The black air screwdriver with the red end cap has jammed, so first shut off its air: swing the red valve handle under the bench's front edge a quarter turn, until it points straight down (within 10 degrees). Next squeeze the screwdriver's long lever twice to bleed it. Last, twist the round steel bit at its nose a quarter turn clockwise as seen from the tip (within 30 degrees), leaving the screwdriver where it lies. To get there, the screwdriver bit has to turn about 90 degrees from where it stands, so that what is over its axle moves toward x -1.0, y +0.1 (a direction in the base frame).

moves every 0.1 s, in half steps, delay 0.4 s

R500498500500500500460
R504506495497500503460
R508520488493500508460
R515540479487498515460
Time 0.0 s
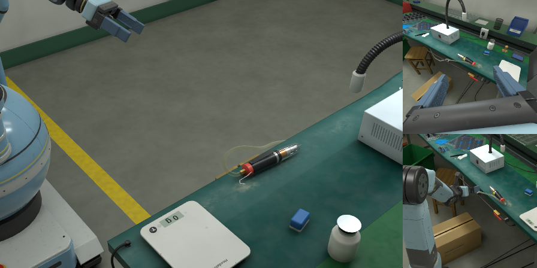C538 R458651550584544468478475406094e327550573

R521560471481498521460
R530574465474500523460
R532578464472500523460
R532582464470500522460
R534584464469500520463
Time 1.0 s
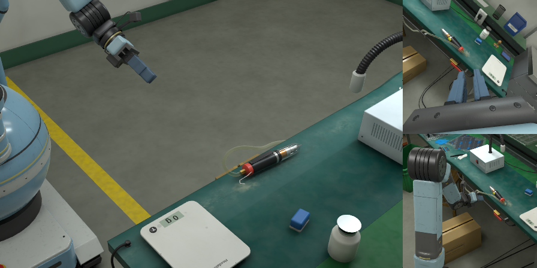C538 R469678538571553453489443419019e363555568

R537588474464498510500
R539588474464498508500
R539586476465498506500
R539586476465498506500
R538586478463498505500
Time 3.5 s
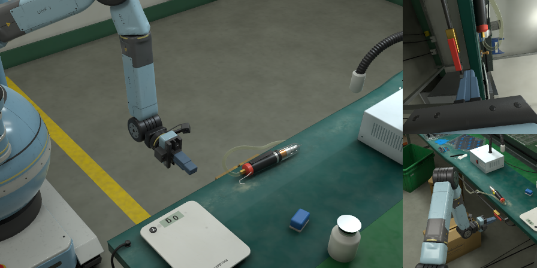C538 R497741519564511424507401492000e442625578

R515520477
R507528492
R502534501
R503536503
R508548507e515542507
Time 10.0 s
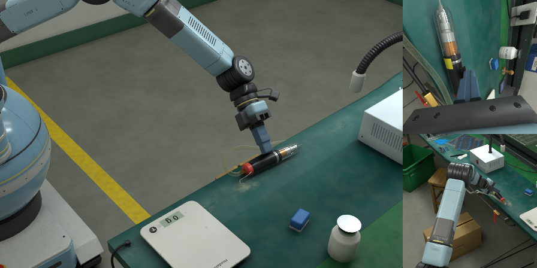C538 R547722517538565434543425450000e436615558

R498524501
R498528499
R498522499
hold
hold
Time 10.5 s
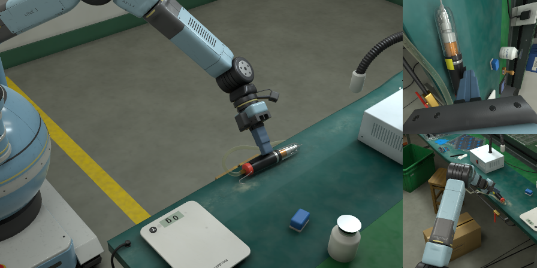C538 R547723517539565434542424450000e437616558

hold
R498506501
R498498499
R498490499
R498484499
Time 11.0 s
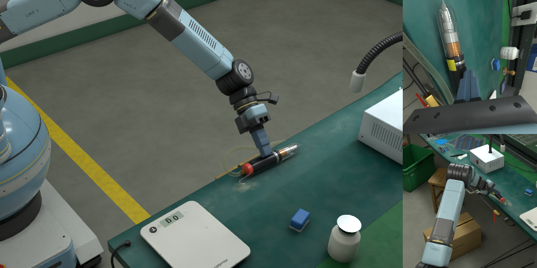C538 R547724517539564434542424451000e437617558

R501470502
R510458509500500500510e492484506
R532466533502500499508e507508512
R556488555506500500523e523536515
R562510569510500501500
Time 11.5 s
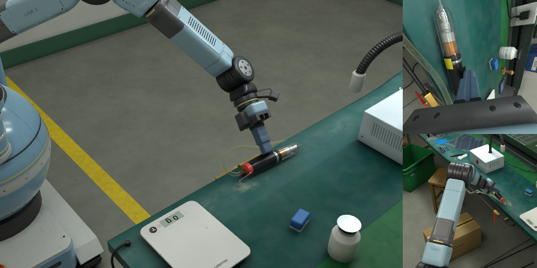C538 R547721517538565434543425450000e436615558

R558518576513500500537
R554520577515500500500
R548518569513500500536
R535514550511500499500
R522506532507500498500
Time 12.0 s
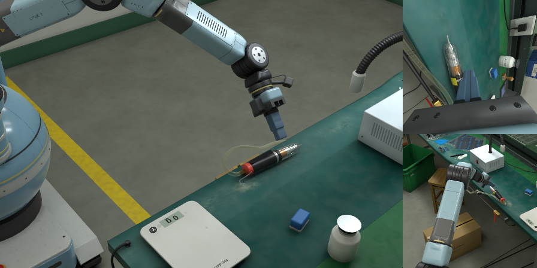C538 R558718529538569438543428446001e439620560

R510500514
hold
R499498502500500500500
hold
R500498500502500501492
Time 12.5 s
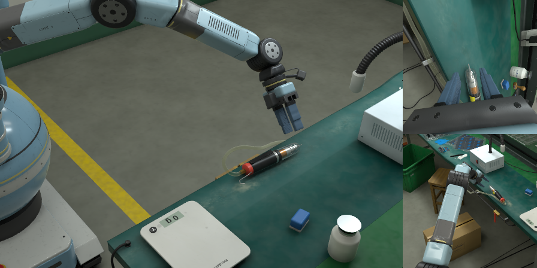C538 R568722543538574445542433439042e445633563

R506504495507500504500
R514514490512500508479
R522524484517500512500
R524526482519500512494
R518524482514500509500
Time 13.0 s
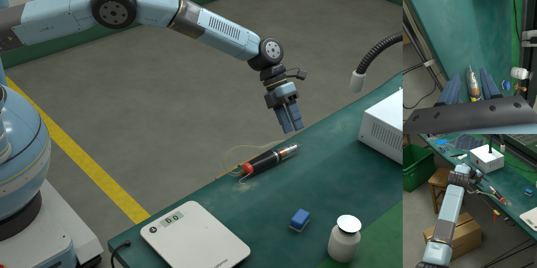C538 R568722543537575446543434438037e445633563

R510518486507500504500
R509514492503500503500
R507514492
hold
hold
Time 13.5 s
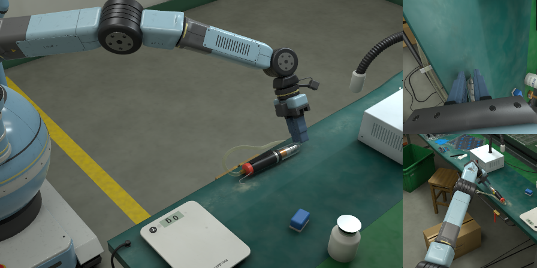C538 R573729539530585456548447430019e449648557

R499496502500500500481
hold
hold
hold
hold
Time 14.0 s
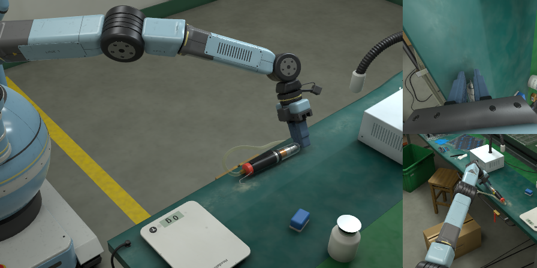C538 R575732537529586457548448429019e450654557

hold
hold
hold
R498504499
R500512500
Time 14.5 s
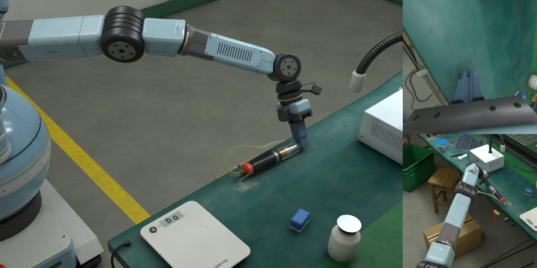C538 R575732538529586457548449429004e450655557

R498512499494500494500
R498508499485500489500
R498508499479500485500
R499508498476502484500
R499508498474502484500
